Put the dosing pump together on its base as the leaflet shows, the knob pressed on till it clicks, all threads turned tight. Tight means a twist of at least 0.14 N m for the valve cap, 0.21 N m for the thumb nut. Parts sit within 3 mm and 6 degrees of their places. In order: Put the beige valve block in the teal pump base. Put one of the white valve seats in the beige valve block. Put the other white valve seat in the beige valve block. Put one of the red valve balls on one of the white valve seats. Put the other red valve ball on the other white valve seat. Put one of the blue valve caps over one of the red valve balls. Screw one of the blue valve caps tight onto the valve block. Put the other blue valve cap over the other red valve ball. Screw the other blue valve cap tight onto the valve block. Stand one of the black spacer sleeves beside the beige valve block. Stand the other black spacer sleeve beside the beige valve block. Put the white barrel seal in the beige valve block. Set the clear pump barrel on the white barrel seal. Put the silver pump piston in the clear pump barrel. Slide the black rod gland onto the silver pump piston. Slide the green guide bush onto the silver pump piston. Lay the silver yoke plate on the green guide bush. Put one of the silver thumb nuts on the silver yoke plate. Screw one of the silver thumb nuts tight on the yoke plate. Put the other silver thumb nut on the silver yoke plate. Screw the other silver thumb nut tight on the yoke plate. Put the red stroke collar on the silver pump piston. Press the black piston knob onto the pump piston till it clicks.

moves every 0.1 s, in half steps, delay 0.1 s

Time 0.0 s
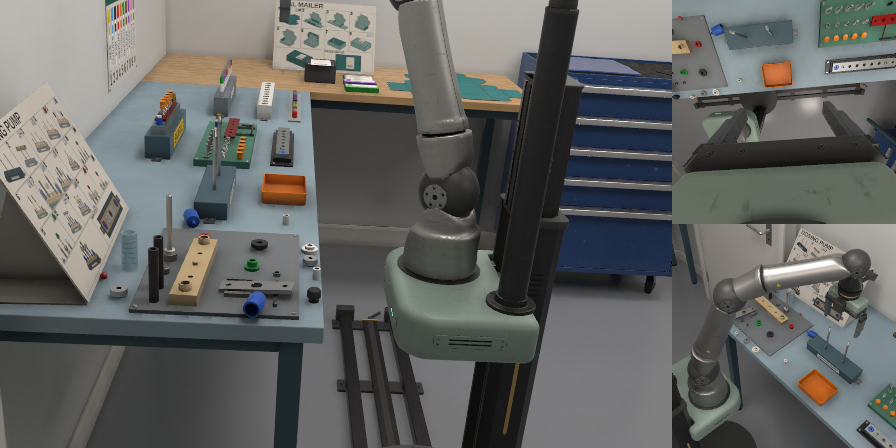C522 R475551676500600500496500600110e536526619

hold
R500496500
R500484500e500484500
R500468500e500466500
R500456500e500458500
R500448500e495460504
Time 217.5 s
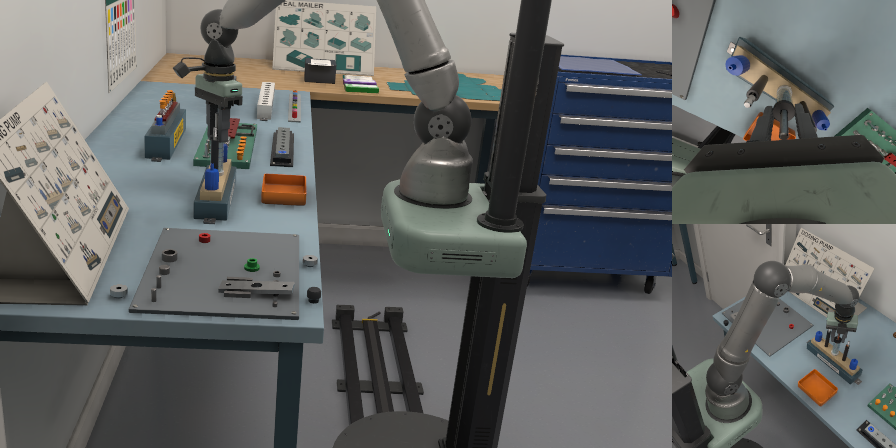C522 R443615654500600500433500574030e517506643

R500502500
hold
hold
R500502500500500500511
hold
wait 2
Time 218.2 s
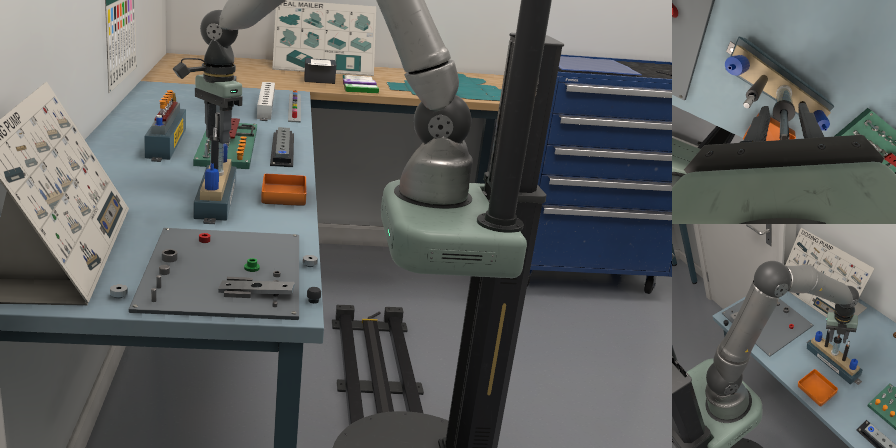C522 R443615654500600500433500574041e517506643

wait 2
R500484500
R500464500
R499440498
R502420493
R506410479
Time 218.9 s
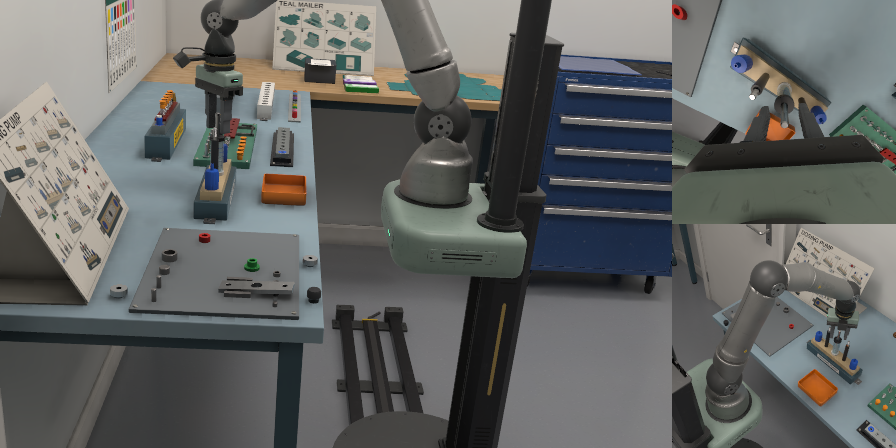C522 R443608654500600500433500574041e521504642

R512412463
R518436442
R524468426500500500497
R528502412
R529526403
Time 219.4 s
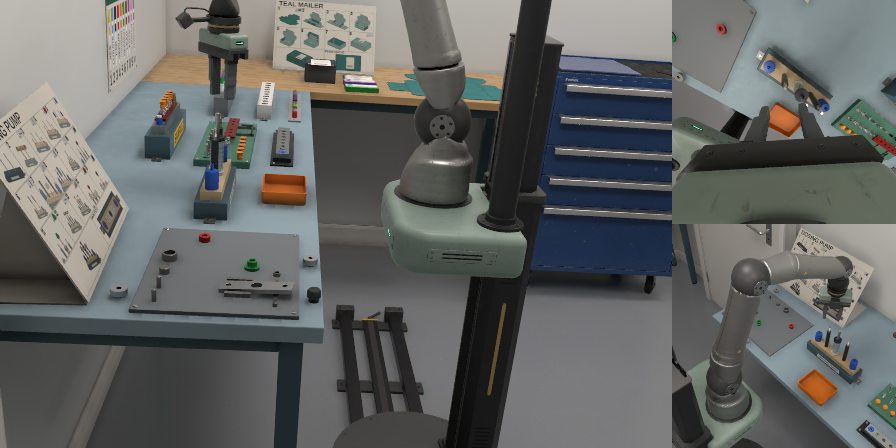C522 R447588642500600500433499574041e532500637

R531540401
R531548403
R529550403
R529550403498500499497
R531552403
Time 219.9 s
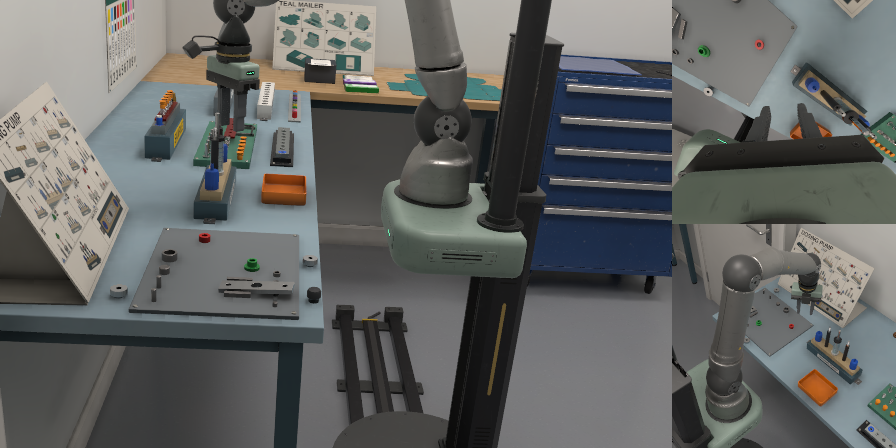C522 R455599615500600501433499574038e534499632

R532552405500500500500
R530550405
R529550403
R531550403
R530552405498500501497
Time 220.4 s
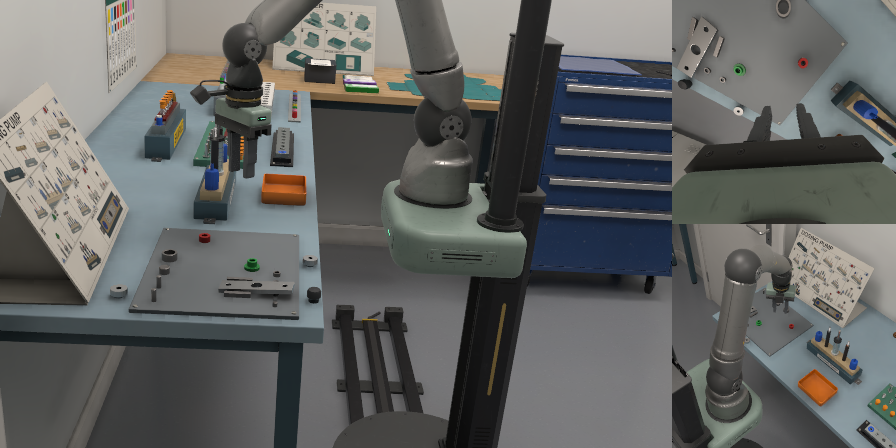C522 R463614588500600500433500574035e527502624

R526554415
R523560424
R517568447500500500500
R509570468
R504554486
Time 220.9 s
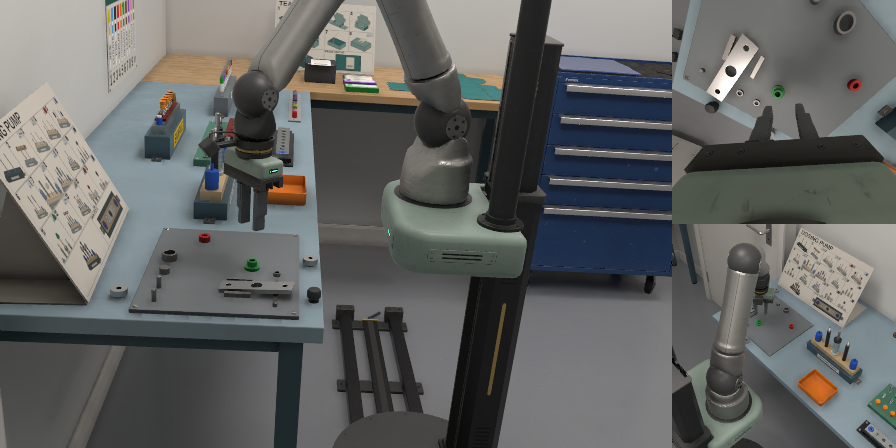C522 R470630566500600500433500574032e517509612

R501536496
R500520500
R500508500
hold
hold
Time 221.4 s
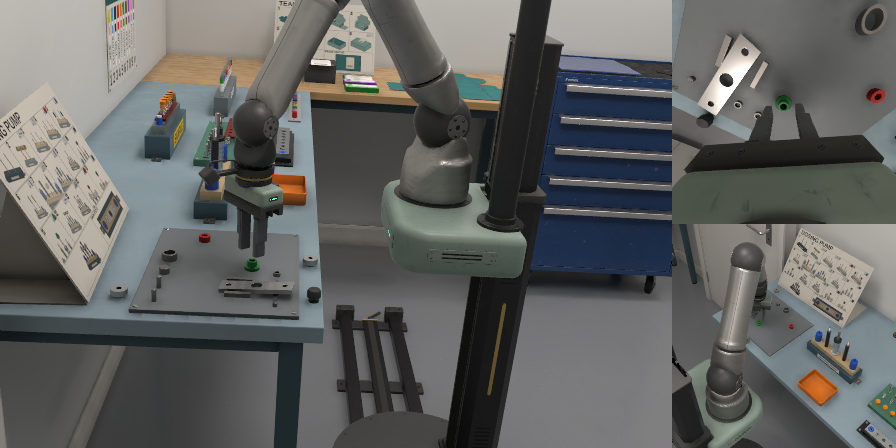C522 R471639564500600500433500574032e512513607

hold
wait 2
R502514499
R502528501
R502530499
R500522500
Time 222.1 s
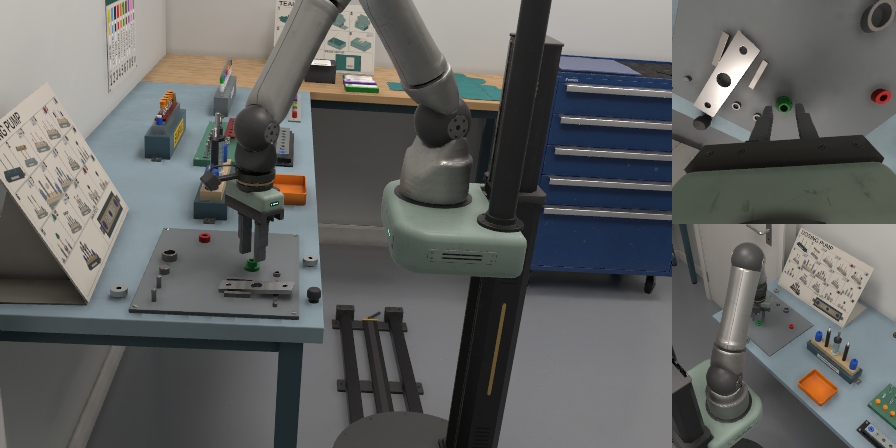C522 R471642564500600500433500574032e510514606

R500512500
R500504500
hold
R501500502500500500468
hold
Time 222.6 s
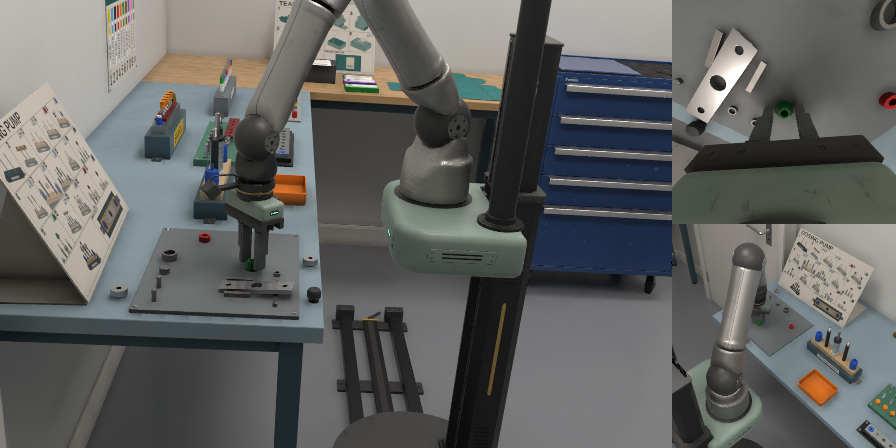C522 R471646564500600500433500574032e509516605

R500500500
hold
hold
hold
R500484500
R499466502
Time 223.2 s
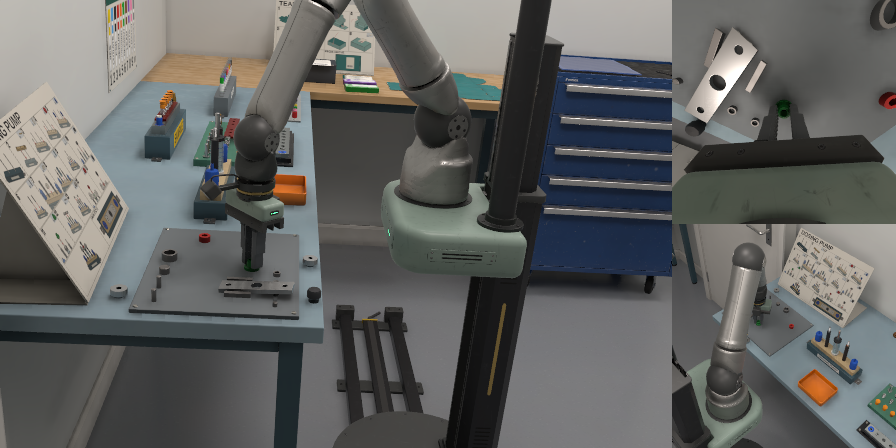C522 R471645564500600500433500574017e509516605

R495442512
R491424526
R484422551
R477430576
R471438590
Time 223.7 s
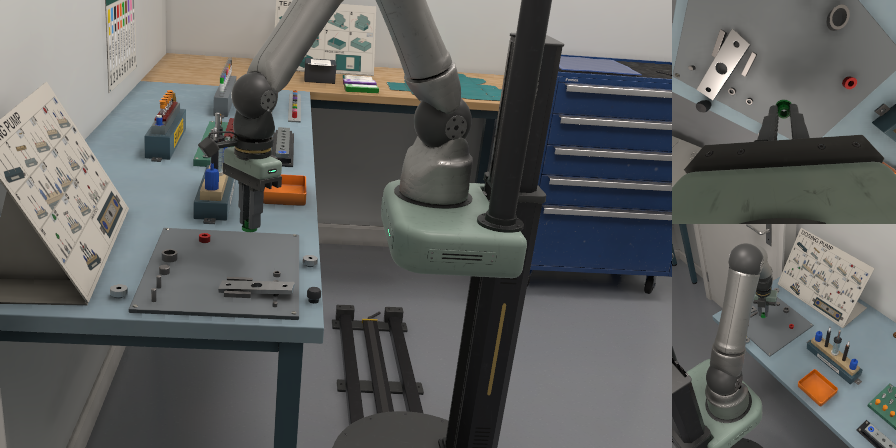C522 R468627573500600500433500574016e517508614

R471444597
R469448597
R467448598
R467448598
R467448598
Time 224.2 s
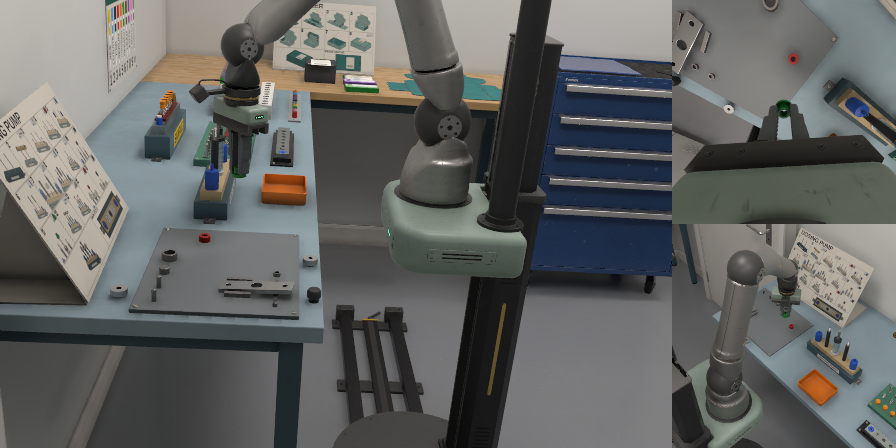C522 R460612599500600500433500574016e527501627

R469448597
R467448598
R467448600
R469448597
R469448597
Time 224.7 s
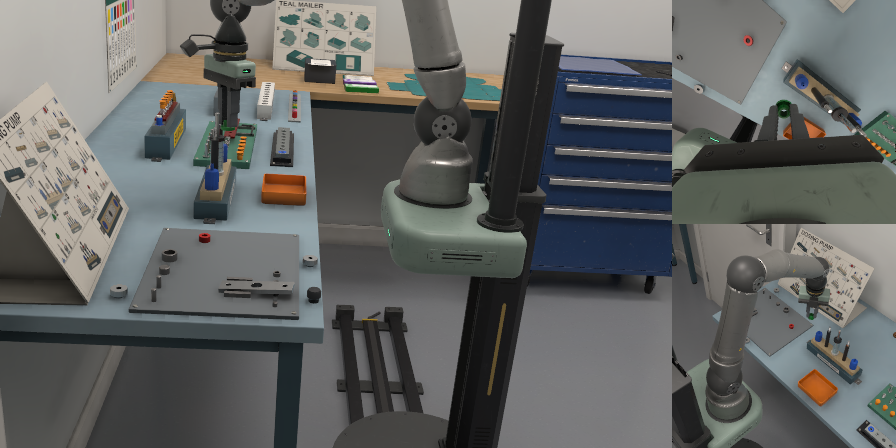C522 R451597627500600500433500574016e532499634

R469450597
R472460588
R474476575
R481508556500498500500
R488536537
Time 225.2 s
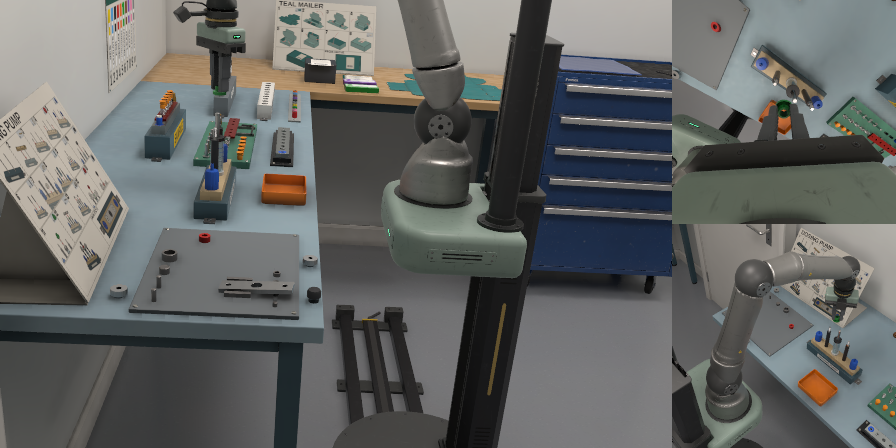C522 R444587651500600500433500574016e530500640

R493542519
R497532505
R500520500
R500510500
hold
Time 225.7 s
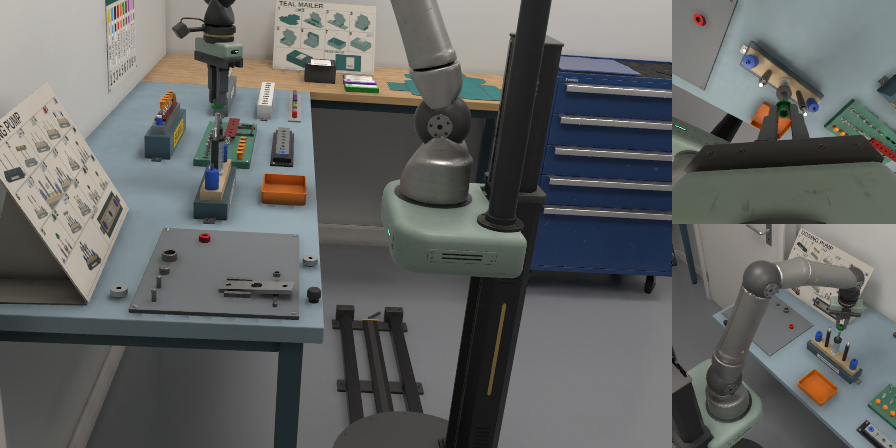C522 R442595654500600500432501574016e525502642

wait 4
R500502500
R500506500502500499500
R502508499
R502508499
R500508500
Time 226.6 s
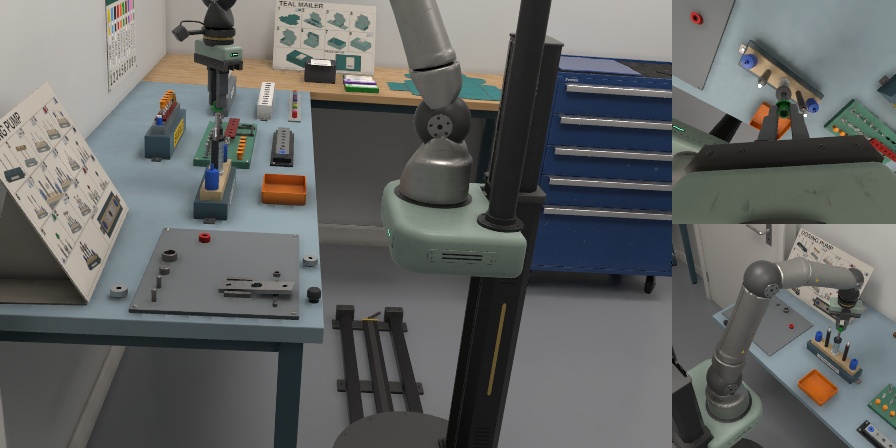C522 R442597654500600500432500574016e525502642

R500508500
R500508500
R500508500
R500510500
R500510500
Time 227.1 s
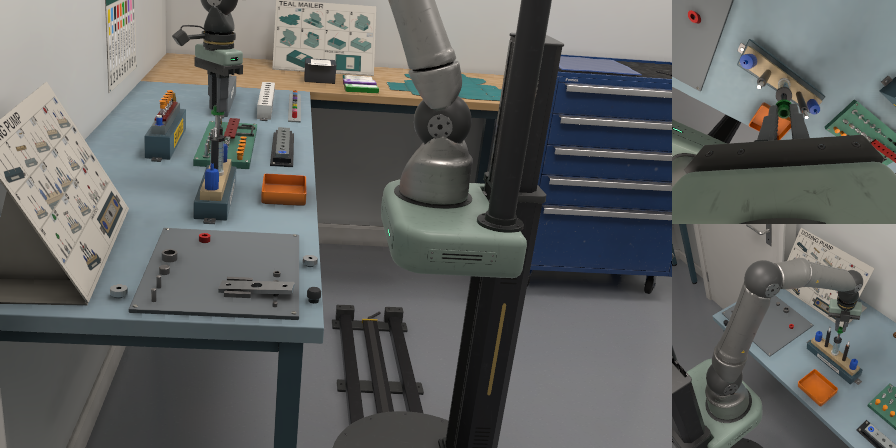C522 R443599654501600500433500574016e524503642

R500506500
hold
R500502500
hold
R500500500
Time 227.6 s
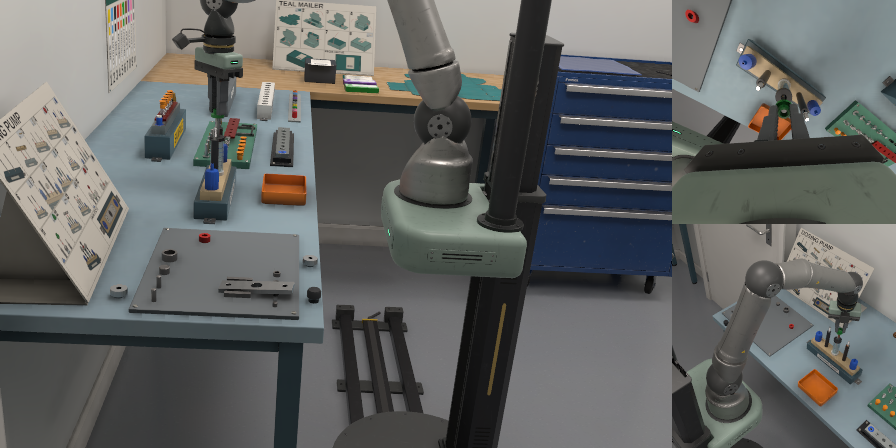C522 R443600654500600500433500574016e523503642

R500508500
R500524500
R500536500
R500540500
R498536501
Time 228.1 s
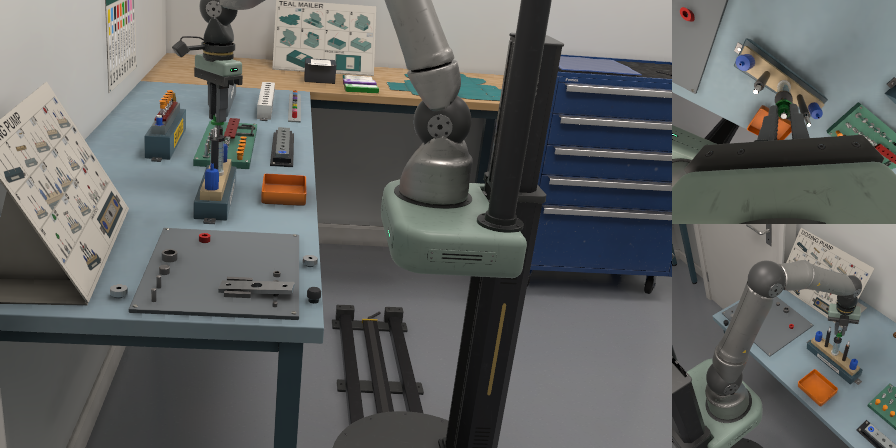C522 R443605654501600500433500574016e521504642

R500526500
R500514500
hold
R500500500500500500510
hold
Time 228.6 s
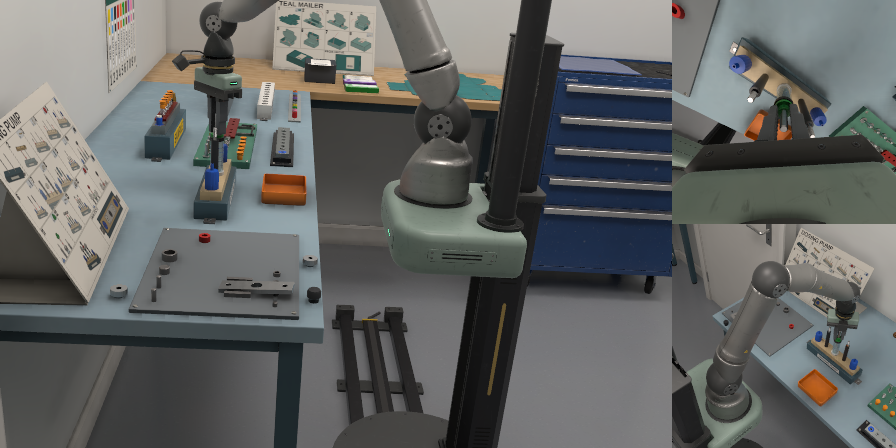C522 R442611654501600500432500574016e518505643

hold
hold
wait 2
R500484500
R500466500
R500444500
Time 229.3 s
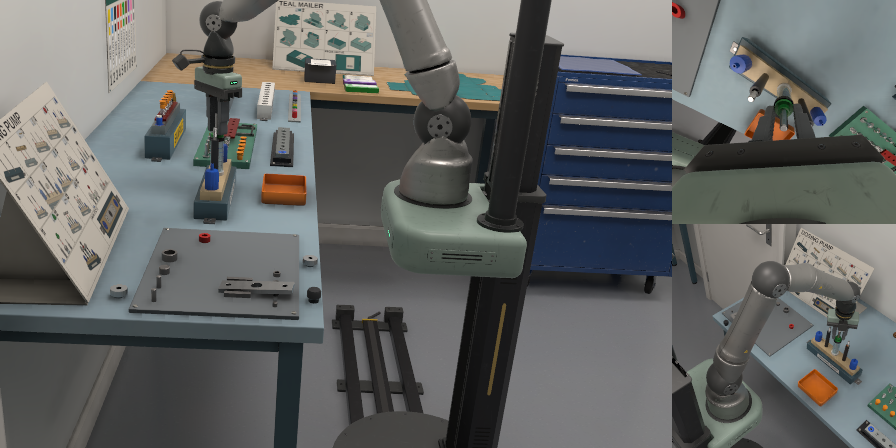C522 R442610654501600500433500574026e519505643

R500426500
R502414493500502500500
R505414482500504500500
R511434461500508500500
R518462442499512498504
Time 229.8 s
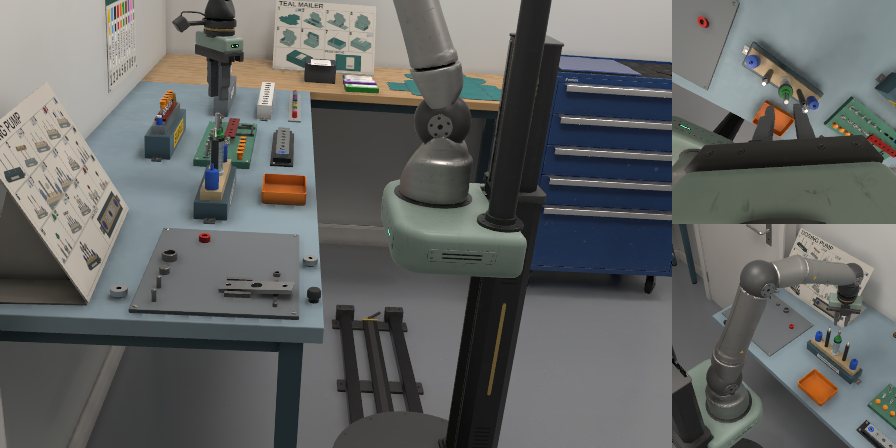C522 R443590653500600500434500575026e528501641

R524496422499516498500
R528524406499520498500
R532538398499522496500
R532542398499522496504
R530542399499520498500
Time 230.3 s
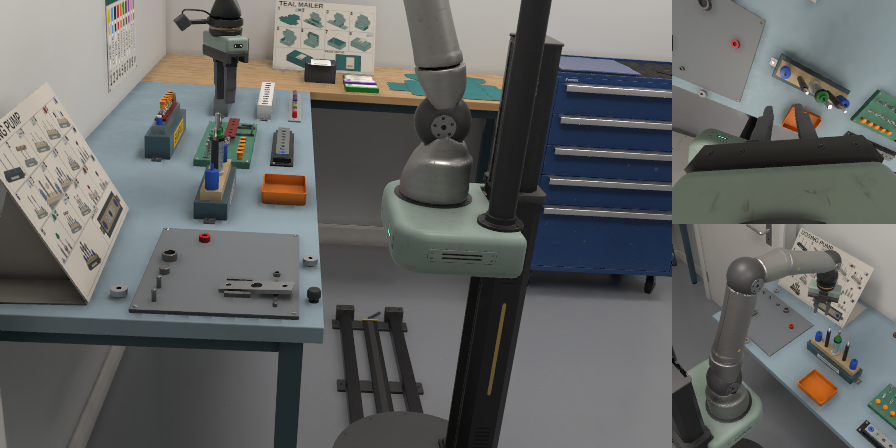C522 R450590630502600500447501585030e533499635

R531542396499520498500
R531544396499522498500
R532544398499522498504
R532542398499522498500
R532542398499522498500
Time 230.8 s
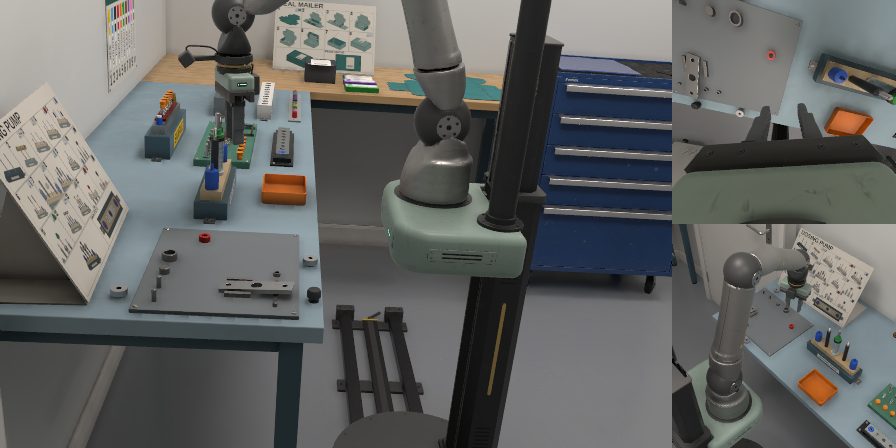C522 R458602602504600500465502594038e531500629

R529542397499520498500
R532544398499520498504
R531544396499522498500
R531542396499522498500
R530542399501522498500
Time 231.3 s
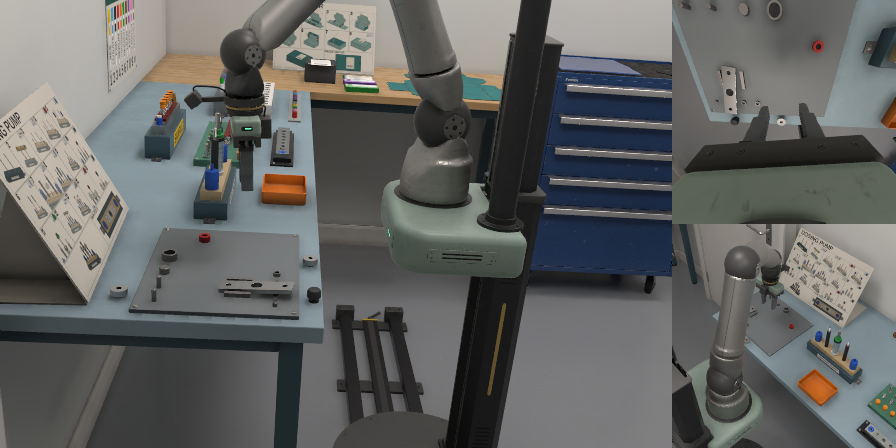C522 R467614573506600499485502599042e524504618

R531544401501522498504
R530548405499520498500
R527552417499516498500
R519562440499512498500
R514570464498508499500
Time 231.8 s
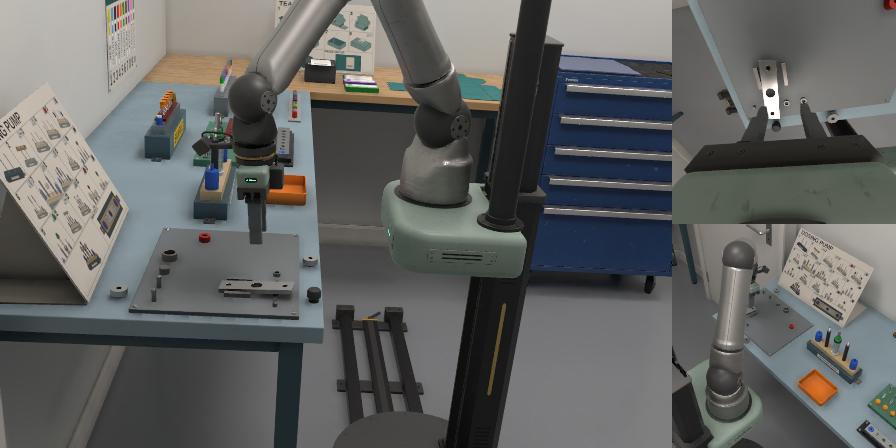C522 R475625548507600499503501600046e516512602

R507556483498504501500
R503536495
R500518500
R500508500
hold
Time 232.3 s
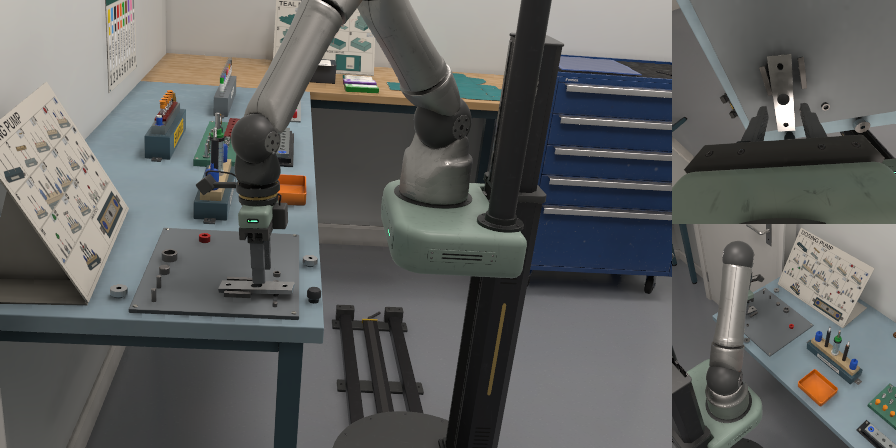C522 R477640541508600498508501600046e511519595

hold
hold
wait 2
R500514500
R502528499
R502528499
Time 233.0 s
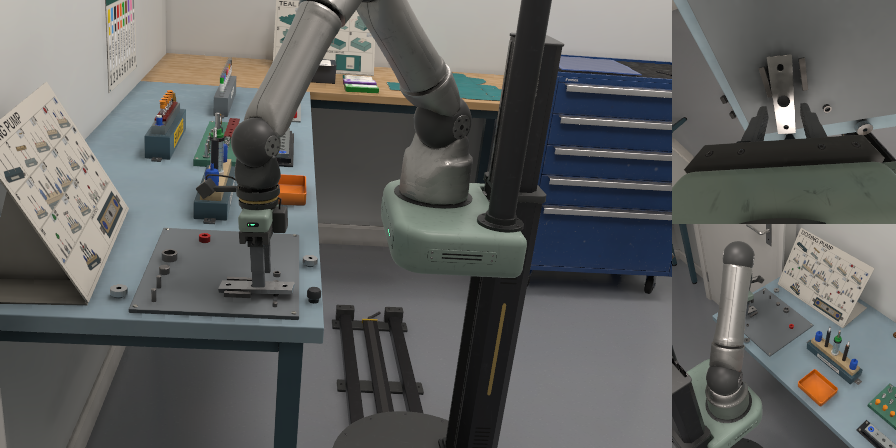C522 R477642541508600498508501600046e511519594

R502520501
R502512501
hold
hold
R500498500500500500460
R500500500502500499460
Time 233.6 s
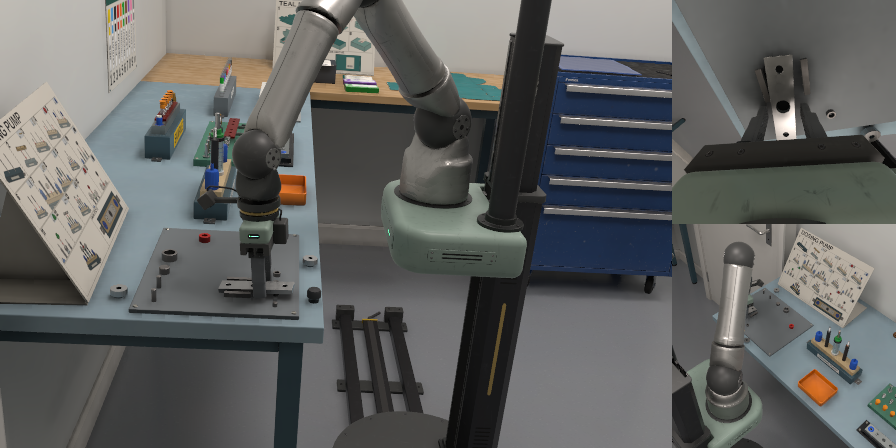C522 R478646541508600498508501600046e509521593

R500500500500500500462
R500500500500500500500
hold
hold
hold
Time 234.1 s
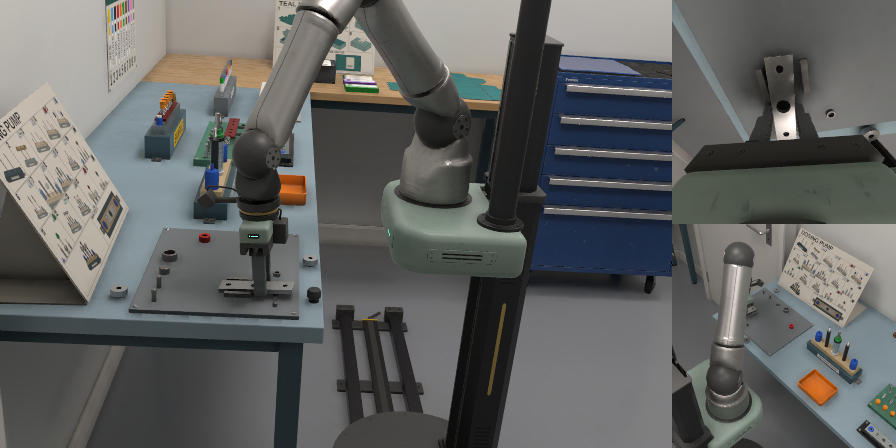C522 R478646541508600498508501600032e509521593

hold
R500486500
R498466501
R495442510500504500500
R493424525500510500500
R484422551502520501500
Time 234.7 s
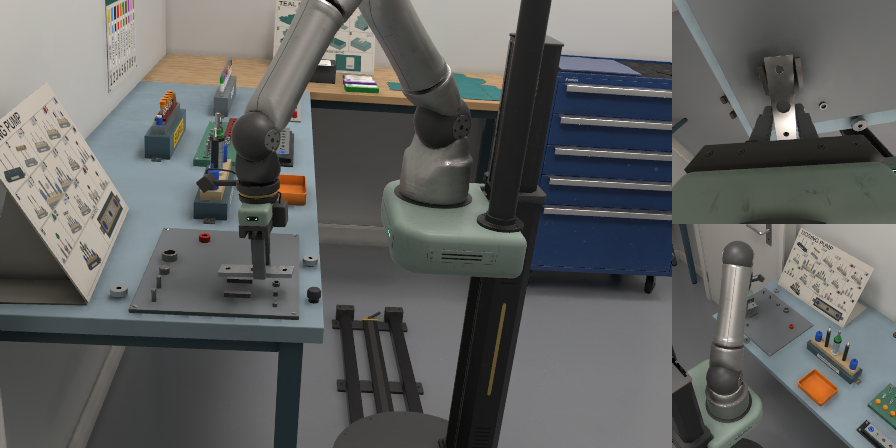C522 R477637543508600498510501599032e512518596

R475430576502528501500
R471442590502532501500
R469450597504536501500
R467452598504538501500
R467452600502538501500
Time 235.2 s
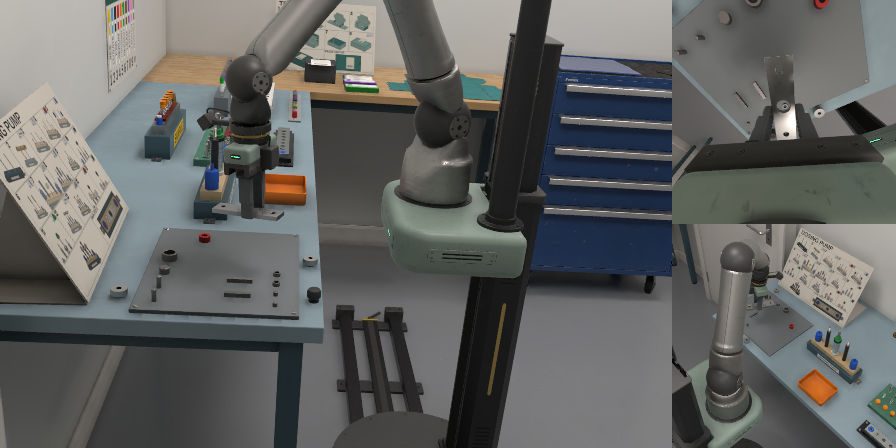C522 R471621563506600499535499593032e522507610

R467450600502536501500
R467450598502536501500
R467452598502538501500
R469452599503538503500
R469452599503536503500
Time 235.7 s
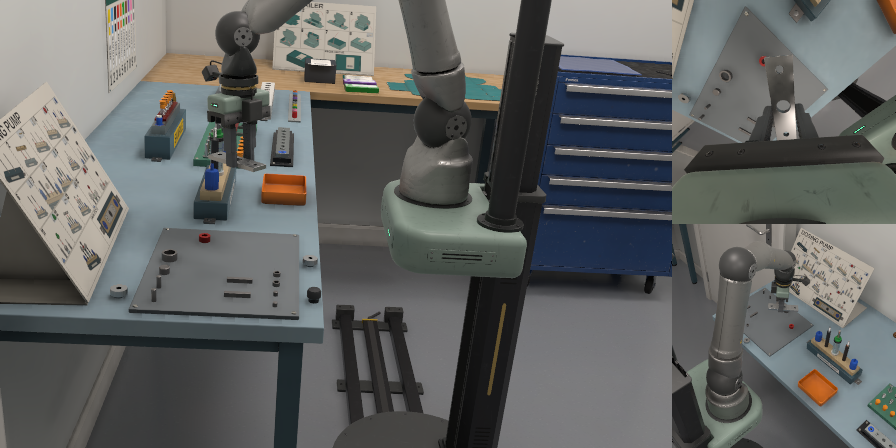C522 R461606593505600498569498572032e530501622

R469452597502536501500
R467452598502536501500
R466452600502538501500
R467450600502538501500
R467452598502536501500
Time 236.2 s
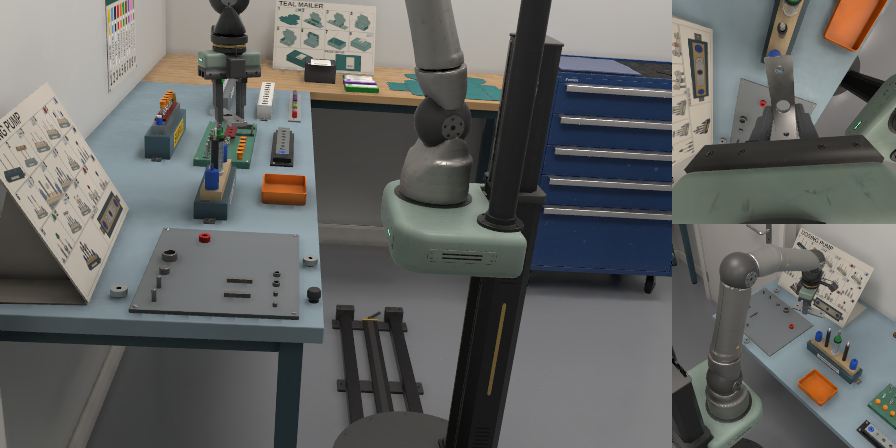C522 R452593621503600499590498543032e534499629

R469454597501536504500
R470462595501536504500
R473484583502532501500
R475510568502526501500
R483540549500518500500
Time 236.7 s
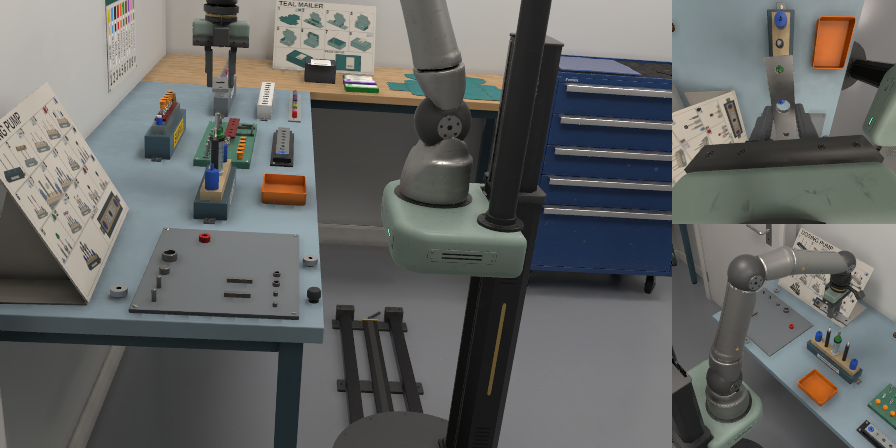C522 R444585646501600500599499511032e531500633

R492558530500510500500
R496554514
R499536502501502502500
R500518500
R502508499
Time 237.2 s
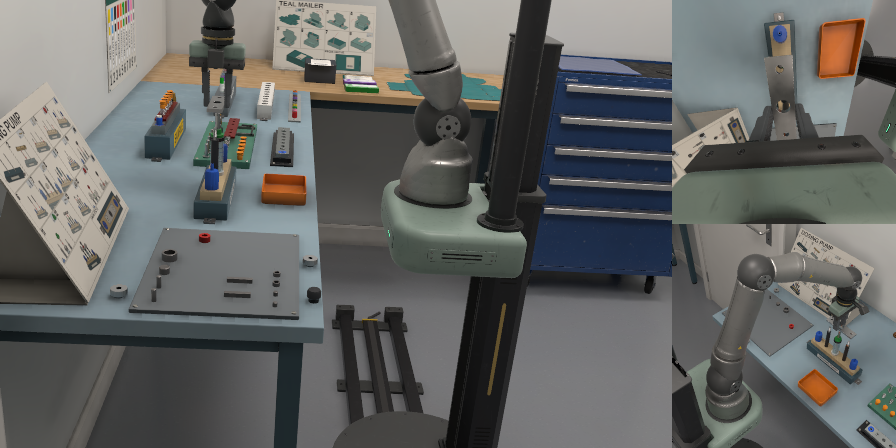C522 R442597652500600500600500504032e524502634

hold
hold
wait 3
R499500498
R499504498
R500508500
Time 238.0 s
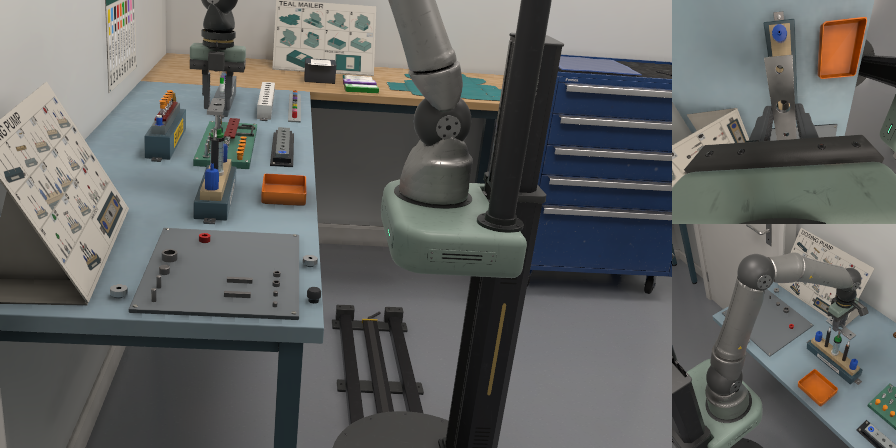C522 R442598652500600500600500504032e524503634

R500508500502500499500
R500508500
R500506500
R500506500
R500508500
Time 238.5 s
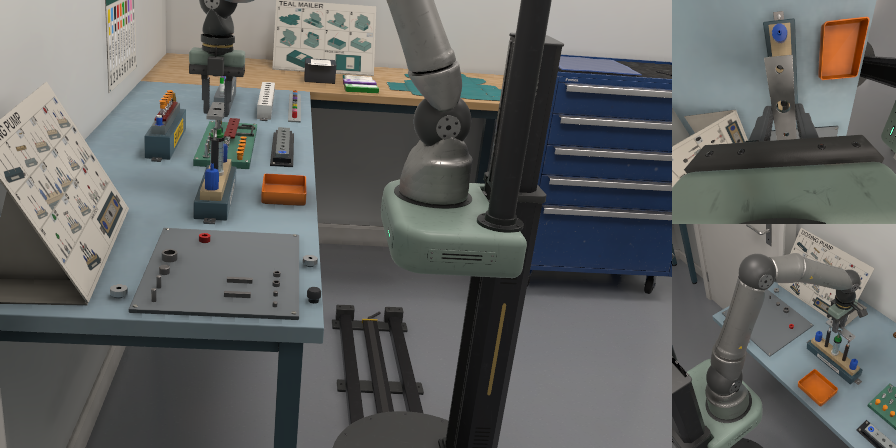C522 R442600652500600501600500504032e522503633

R500508500
R500508500
R500508500
R500508500
R502508499
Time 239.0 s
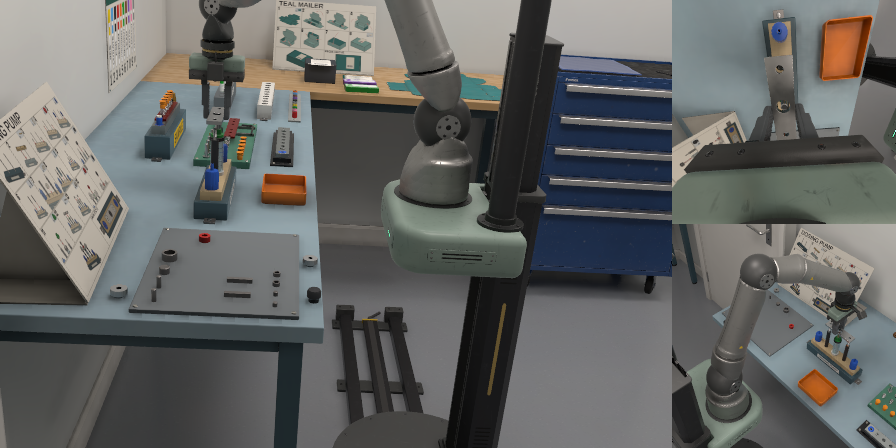C522 R442603652500600501600500504032e521503633

R502508499
R500510500
R498510501
R500508500
R500496500
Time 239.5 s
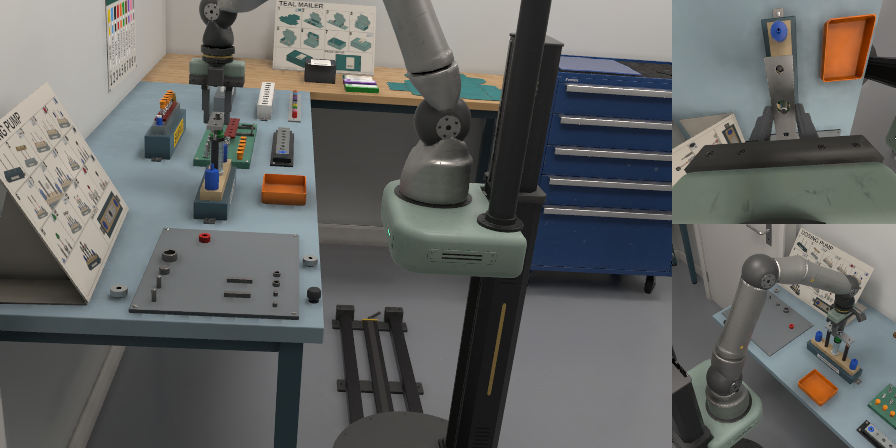C522 R442606652500600501600500504032e520504633

hold
hold
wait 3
R497500497
hold
R500502500
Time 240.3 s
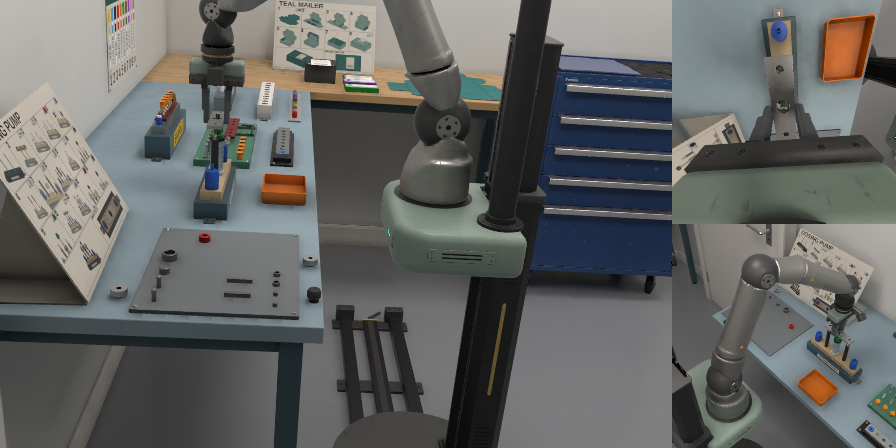C522 R442605652500600501600500504032e520504633

R501502504
R502502499
R500498494
R498498499
R499498502
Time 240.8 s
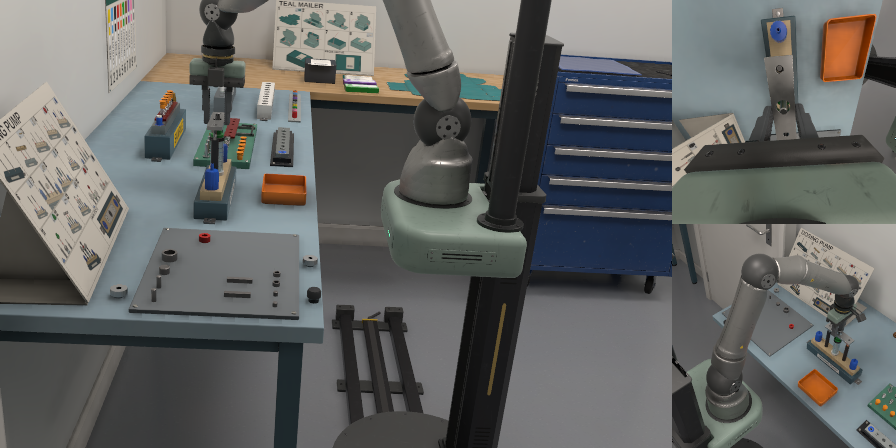C522 R443605652500600501600500504032e520504633

R500498500
R503498495
R499500498
R496500501
R500500500
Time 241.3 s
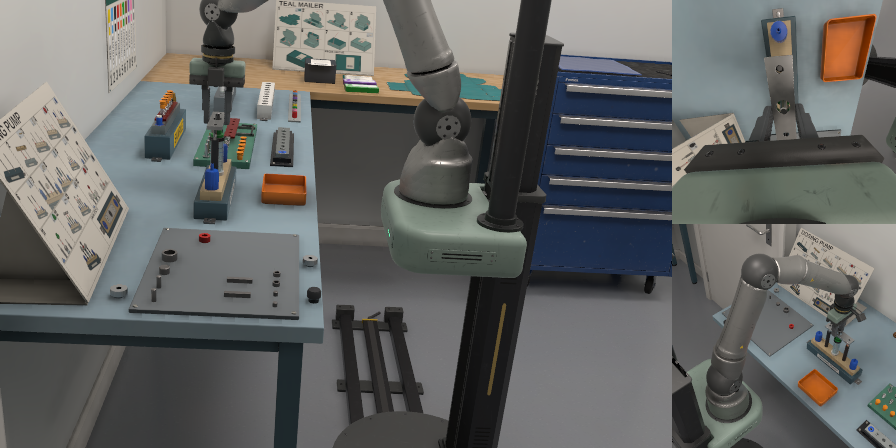C522 R442605652500600501600500504032e520504633

R503498497
R499498498
R496498499
R500500500
R504500501
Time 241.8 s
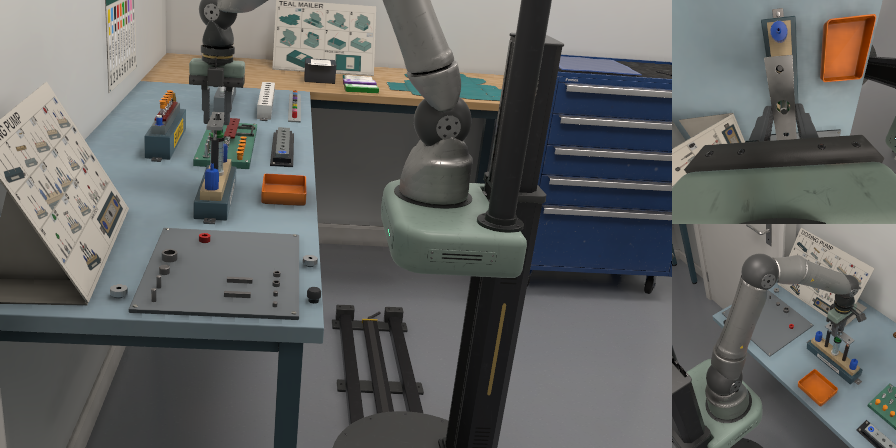C522 R442605652500600501600500504032e520504633

R502498499
hold
R498500499
hold
hold
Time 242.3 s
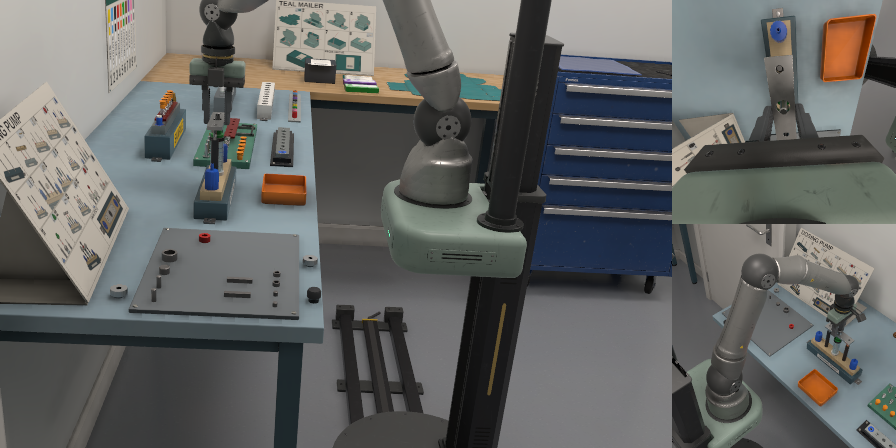C522 R443605652500600501600500504032e520504633

hold
R500500500
R500504500
R500506500
R500508500
R500508500
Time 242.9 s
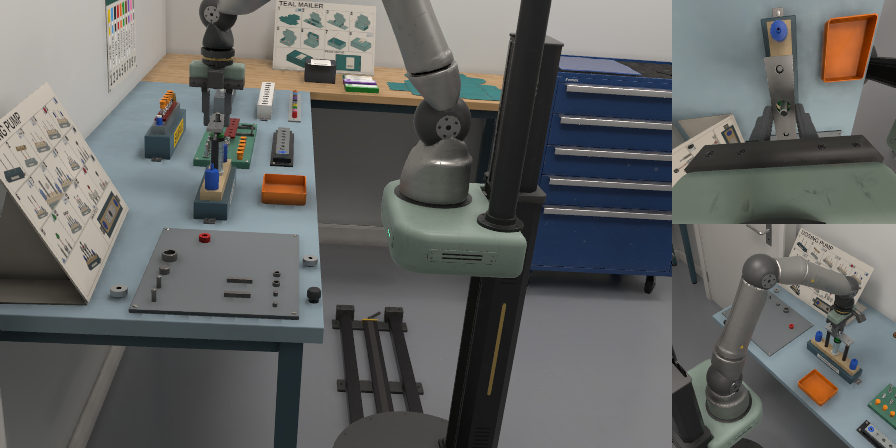C522 R442607652500600501600500504032e520504633

R500508500
R500506500
R500506500
R500508500
R500508500
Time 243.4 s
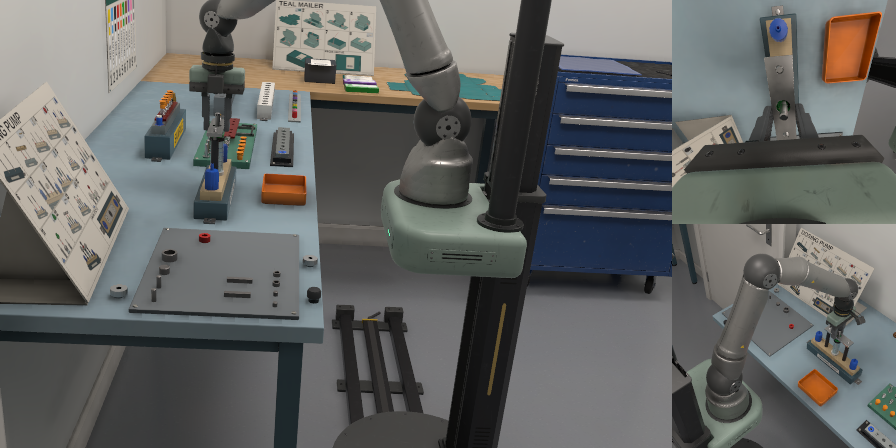C522 R442609652500600501600500504032e519505633

R500506500
R500508500
R500498500
hold
hold
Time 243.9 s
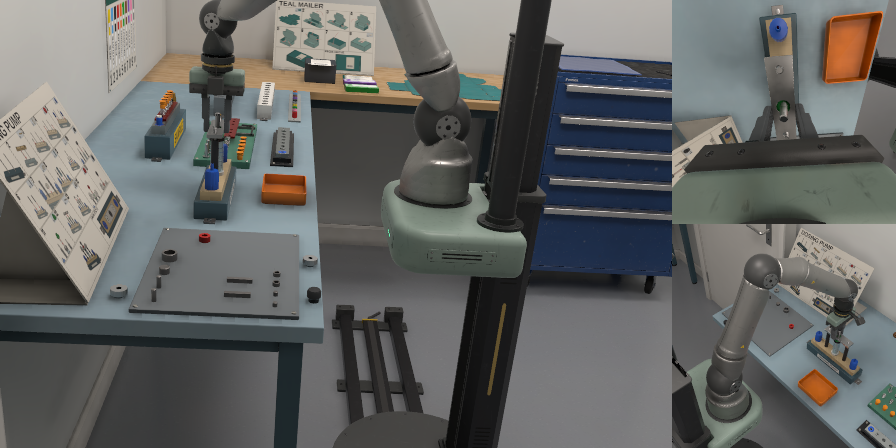C522 R442610652500600501600500504032e518505633

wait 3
R497500497
R497502497
R500502500
R501502504
R500502500
R498502494
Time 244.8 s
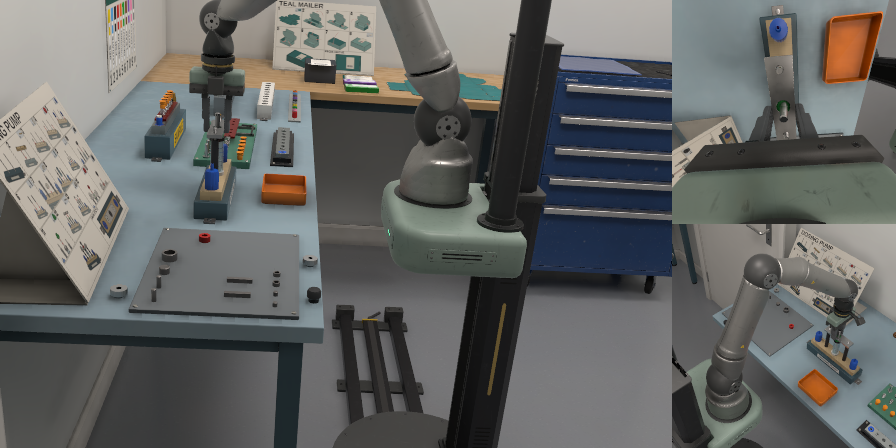C522 R443610652500600501600500504032e518505633

R499500498
R499498502
R500498500
R503498495
R499498498
